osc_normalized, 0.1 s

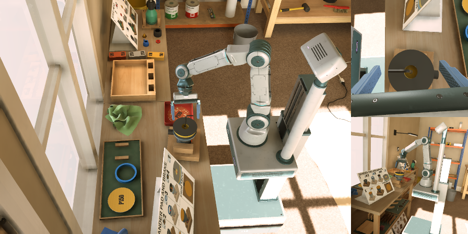R 423 5 246, -2 53 -85, 100 3 0, 110. Base. Camera 578 1077 1530, -6 -64 -77, -100 7 2

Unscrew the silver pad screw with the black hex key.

[0.000, -0.001, -0.001, -0.098, -0.005, 0.000, -1.00, 0.000, 0.000, 0.000]
